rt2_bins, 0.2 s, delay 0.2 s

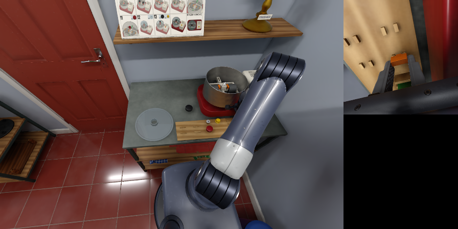R 433 -339 32, -1 -17 -99, 100 0 -1, 27. Base. Camera 13 145 773, 57 -6 -82, -11 -99 0

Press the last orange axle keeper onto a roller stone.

0 128 128 146 128 128 128 218 128 128 128
